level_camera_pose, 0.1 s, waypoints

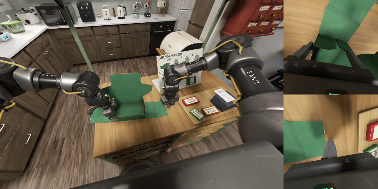R 199 582 384, 16 99 2, 95 -16 27, 0. L -176 532 318, 11 96 25, -28 -21 94, 110. Base. Head -11 49. Camera 1448, 0 76 65, 100 0 0
R550645346516599502595484527000 L456633330511596525472479594110 B500500500 E500500

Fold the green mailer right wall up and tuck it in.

R549646347516599503595484525000 L456636330512597521472483594110
